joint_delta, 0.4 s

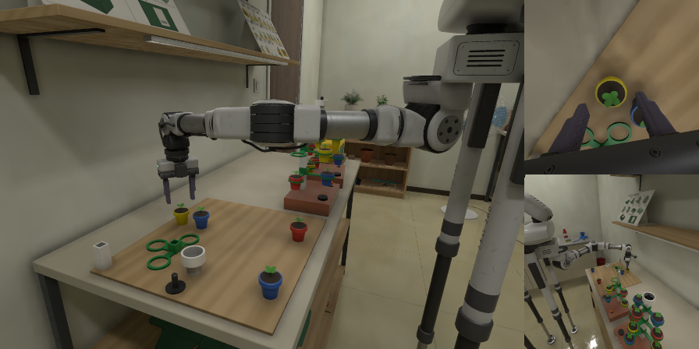R joints -40 93 98 65 84 84 14, 879 86 96, 0 0 -100, -63 -78 0, 62. Torso joints 642. Base. Camera 329 758 434, 37 -88 -30, -92 -39 1

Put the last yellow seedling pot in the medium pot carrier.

R503477514494514477501500 B500500500
